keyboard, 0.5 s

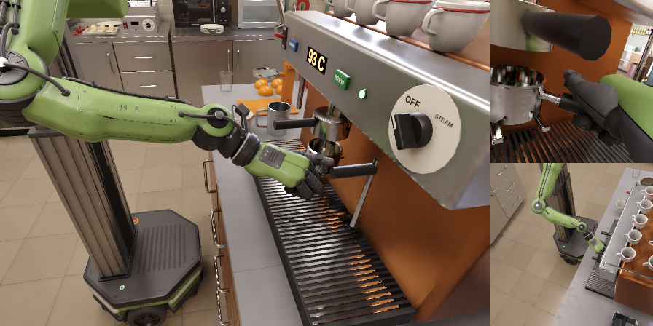R 126 364 416, 47 86 18, 77 -31 -55, 0, tips 59 99 79, 22 46 78, 5 54 82, -12 46 68. Camera 488, 1 59 81, 100 -2 0

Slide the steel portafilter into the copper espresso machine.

> f2 k1 thumb 6 -3 1 index 1 28 27 middle 0 27 28 ring -1 26 35
